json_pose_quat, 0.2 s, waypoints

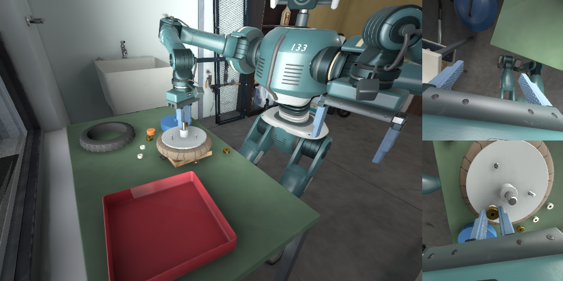R 422 -137 88, 0 -1 -100, 98 22 0, 22. L 328 320 195, -2 1 -100, -1 -100 -1, 110. Base. Camera 781 415 412, -57 -64 -52, -76 65 3
{"right": {"position": [0.422, -0.137, 0.088], "rotation": [0.002, 0.626, 0.780, -0.002], "gripper": 0.022}, "left": {"position": [0.328, 0.320, 0.195], "rotation": [0.005, -1.000, 0.005, 0.008], "gripper": 0.110}, "base": [0.000, 0.000, 0.000]}

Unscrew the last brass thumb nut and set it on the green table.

{"right": {"position": [0.422, -0.136, 0.088], "rotation": [-0.002, 0.415, 0.910, -0.002], "gripper": 0.017}}
